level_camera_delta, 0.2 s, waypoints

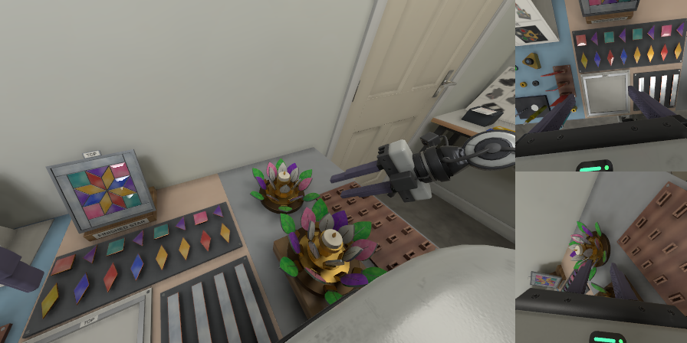R 231 344 331, -60 71 38, 60 70 -37, 45. L -366 258 47, 0 100 0, 90 0 45, 128. Base. Camera 477, 0 66 75, 100 0 0

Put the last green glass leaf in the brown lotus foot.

R513475492500499500504 L500500500 B500500500
